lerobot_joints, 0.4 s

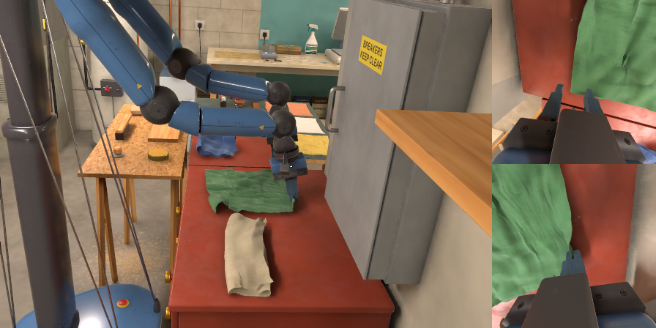R joints -4 28 61 -1 -75 -86, 655 -180 947, 24 0 -97, 97 -1 24, 2. L joints -21 39 49 -4 -78 -69, 649 7 975, 17 0 -99, -99 1 -17, 42. Torso joints 844. Base. Camera 418 -1292 1530, 8 91 -40, 100 -6 6
{"right_j1.pos": -3.9, "right_j2.pos": 28.3, "right_j3.pos": 60.9, "right_j4.pos": -0.7, "right_j5.pos": -75.0, "right_j6.pos": -85.8, "right_grip.pos": 2, "left_j1.pos": -21.4, "left_j2.pos": 38.6, "left_j3.pos": 48.7, "left_j4.pos": -3.6, "left_j5.pos": -78.3, "left_j6.pos": -68.8, "left_grip.pos": 45, "t1.pos": 843.7, "forward.pos": 0.0, "left.pos": 0.0, "turn_left.pos": 0.0}

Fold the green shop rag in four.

{"right_j1.pos": -3.8, "right_j2.pos": 28.3, "right_j3.pos": 60.8, "right_j4.pos": -0.7, "right_j5.pos": -75.0, "right_j6.pos": -85.7, "right_grip.pos": 0, "left_j1.pos": -21.3, "left_j2.pos": 39.3, "left_j3.pos": 47.5, "left_j4.pos": -3.6, "left_j5.pos": -77.6, "left_j6.pos": -68.8, "left_grip.pos": 45, "t1.pos": 843.7, "forward.pos": 0.0, "left.pos": 0.1, "turn_left.pos": 0.0}
